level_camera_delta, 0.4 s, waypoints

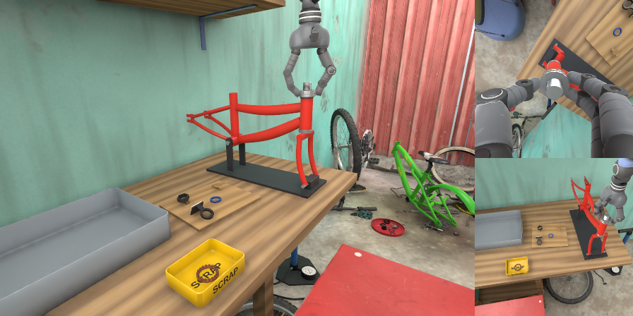R 207 68 831, 0 100 1, -99 0 13, 41, tips 0 -33 176, 15 30 177, -15 30 177. Base. Camera 1169, -1 32 95, 100 4 0

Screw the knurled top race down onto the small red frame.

R500499500500496500501t500498500i500502500m500502500 B500500500
